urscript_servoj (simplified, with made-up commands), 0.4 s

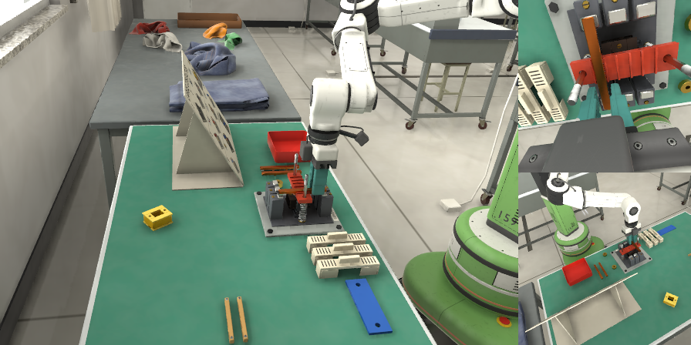R joints 55 79 -114 107 71 -71 80, 814 -69 93, 0 0 -100, -37 -93 0, 19. Torso joints 524. Base. Camera 1409 638 639, -46 -74 -49, -86 50 4
servoj([0.9552, 1.3752, -1.9972, 1.8680, 1.2415, -1.2370, 1.3878])
rq_move(203)
set_torso([0.524])
set_base([0.000, 0.000, 0.0000])

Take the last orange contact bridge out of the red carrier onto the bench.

rq_move(255)
set_base([0.000, 0.000, -0.0001])
